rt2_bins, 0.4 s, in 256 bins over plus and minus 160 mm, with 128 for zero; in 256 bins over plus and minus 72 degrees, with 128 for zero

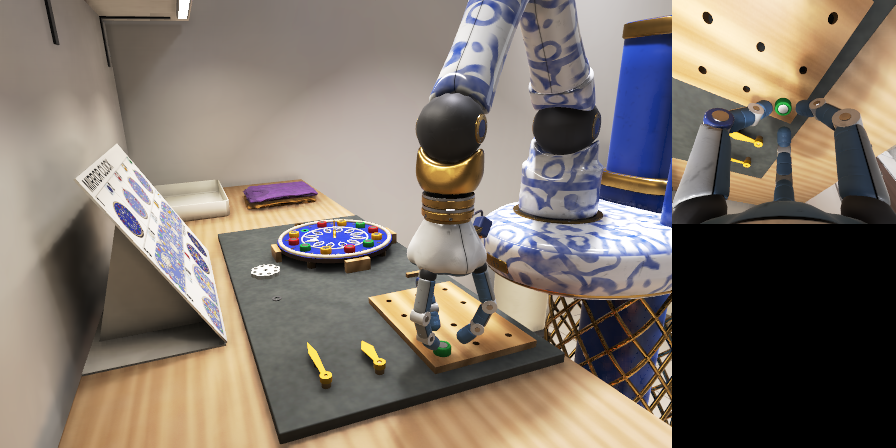R 461 229 878, 0 0 -100, 6 100 0, 32, tips 0 -24 147, 21 12 146, -21 12 146. Base. Camera 741 656 1176, -30 -91 -29, -94 33 -4

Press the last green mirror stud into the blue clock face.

0 128 128 116 128 128 128 212 128 132 128 125 126 128 130 126 128 128 128 128
